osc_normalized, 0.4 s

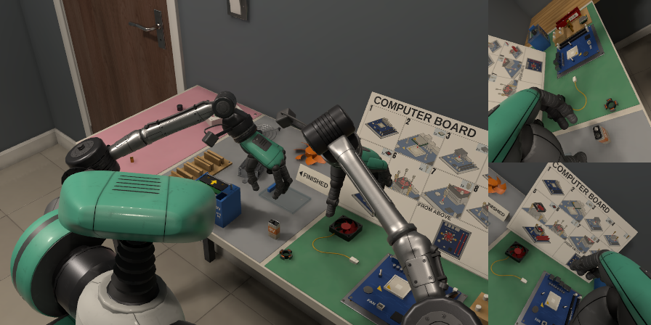R 501 -103 279, -1 0 -100, 100 0 -1, 96, tips 15 -12 123, 21 106 124, 4 106 125, -13 107 122, -28 104 102. L 549 151 132, 2 0 -100, -29 96 -1, 39, tips 15 -20 124, 24 -73 125, 6 -74 125, -10 -40 66, -21 -39 60. Base. Camera -165 -515 901, 57 59 -58, 70 -71 -3

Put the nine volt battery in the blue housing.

[0.000, 0.000, 0.000, 0.000, 0.000, 0.000, -1.00, 0.000, 0.000, 0.000, 0.000, 0.000, 0.000, 0.000, 0.000, 0.000, 0.000, 0.000, 0.000, 0.000, 0.000, 0.000, 0.002, -0.093, -0.331, 0.009, 0.014, -0.194, 0.20, 0.000, 0.000, 0.000, 0.000, 0.000, 0.000, 0.000, 0.000, 0.000, 0.000, 0.000, 0.000, 0.000, 0.000, 0.000, 0.000, 0.000, 0.000]
